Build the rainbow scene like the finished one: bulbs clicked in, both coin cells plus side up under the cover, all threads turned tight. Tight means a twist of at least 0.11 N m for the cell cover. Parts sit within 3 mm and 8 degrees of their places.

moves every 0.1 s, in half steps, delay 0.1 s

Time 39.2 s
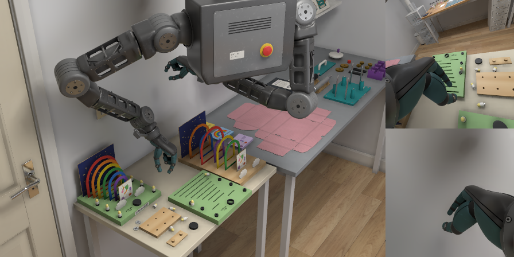C530 R467710729426561528456425549011t515529624i515565626m506544574r490540566e592713662 L462777647488598484402491515010t515471624i515436626m507457574r490460566e396663620

L474602487481514495500
L478594490483514496500
L480578489485512496500
L486554491490508497500
L494526495
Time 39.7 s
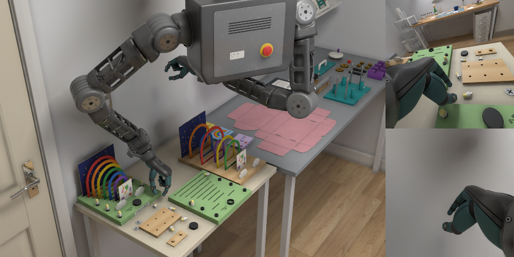C530 R467710729426561528456425549011t515529624i515565626m506544574r490540566e592713662 L456800643491595470404499527010t515471624i515436626m507457574r490460566e404682628

hold
L500500500
hold
L495504493500502500500
L489510478500506500500
L484516466500508500500
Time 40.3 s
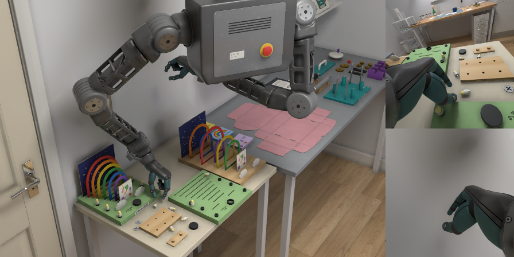C530 R467710729426561527456425549011t515529624i515565626m506544574r490540566e592713662 L455802643490595469404499528010t515471624i515436626m507457574r490460566e406685629

L483518463500508500500
L484518472500506500500
L493518484500504500500
L497516495
hold
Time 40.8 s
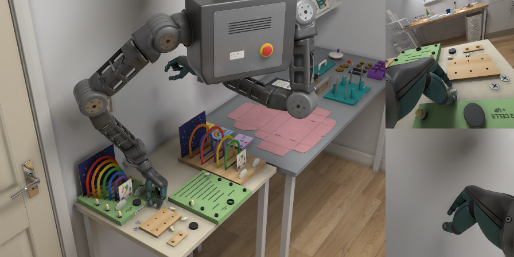C530 R467710729426561527456425549011t515529624i515565626m506544574r490540566e592713662 L452806635489594469406500534009t515470624i515436626m507457574r490460566e407685628

Lt499501500
Lt498502500
hold
Lt497502500
Lt498497501i501506500
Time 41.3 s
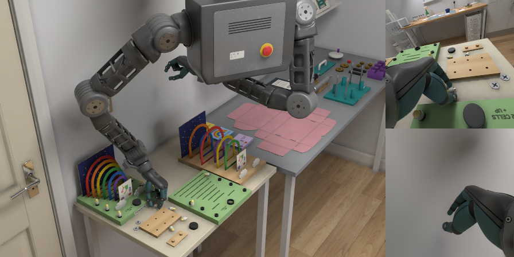C530 R467710729426561527456425549011t515529624i515565626m506544574r490540566e592713662 L452807635488595469406499534009t516470624i515436626m507457574r490460566e407686628

L499500502
Lt500495500i501507500
L500500500t500493500i501507500
Lt500497499i500503499
Lt500493498i501506498m500500499r500500499
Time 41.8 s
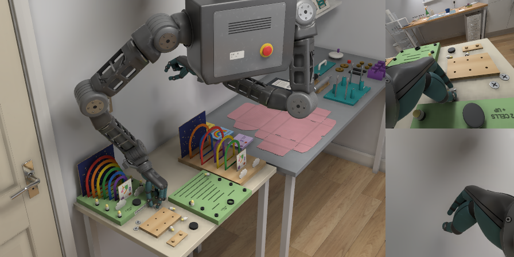C530 R467710729426561527456425549011t515529624i515565626m506544574r490540566e592713662 L451807635488595470406499534003t516467625i516441627m507457574r490460566e407686628

Lt500491496i501509496m500500497r500500497
Lt500493498i501506498
L500496500t500495498i501505498m500500497r500500497
L501484498m500500497r500499498
L504466498504498501500r500499498
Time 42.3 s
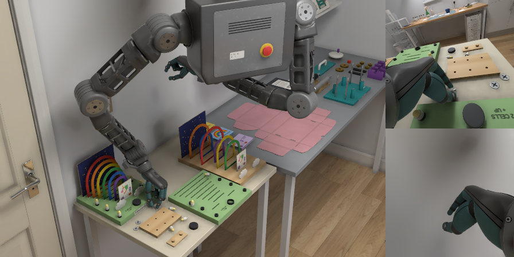C530 R467710729426561527456425549011t515529624i515565626m506544574r490540566e592713662 L452807635489595469406500534002t515466625i516442626m507456571r490460563e407686628

L509448495514496499500
L519438487527492499500
L537440476542488496500
L554452472552484496500
L555474473549484496500
